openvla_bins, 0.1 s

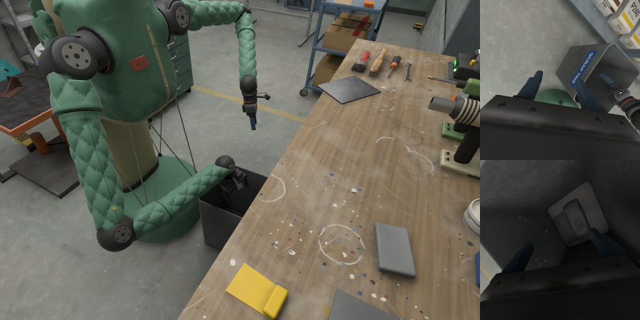R -6 162 1359, 28 67 69, -67 65 -36, 110. L 73 -182 1454, 15 86 49, -12 51 -85, 66. Camera 1432, 1 -72 -69

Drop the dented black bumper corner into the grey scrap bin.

126 118 118 128 128 128 254 128 128 128 128 128 128 152
